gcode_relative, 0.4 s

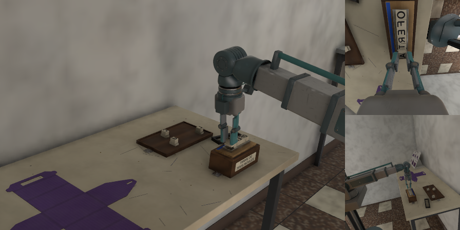R 657 -48 106, -7 -9 -99, -100 -2 7, 19. Base. Camera 19 989 659, 59 -71 -38, -75 -66 8

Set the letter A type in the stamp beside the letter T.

G91 G1 X0.6 Y-0.8 Z-2.4 A0.0 B0.1 C-0.2 S13.0
